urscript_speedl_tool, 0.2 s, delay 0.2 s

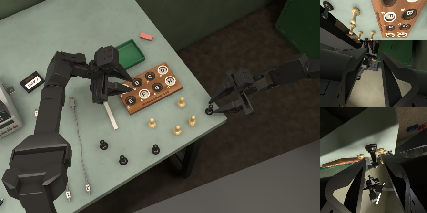R 167 906 437, -85 46 -27, 30 0 -95, 31. L -83 800 453, 79 61 6, -4 -5 100, 27. Camera 939, 0 90 43, 100 0 0

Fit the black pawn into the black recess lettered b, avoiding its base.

speedl(in_tool([0.001, 0.000, 0.002, 0.00, 0.00, 0.00]), a=5) # right
rq_move(135) # right
speedl(in_tool([0.000, 0.000, 0.000, 0.00, 0.01, 0.01]), a=5) # left
rq_move(151) # left
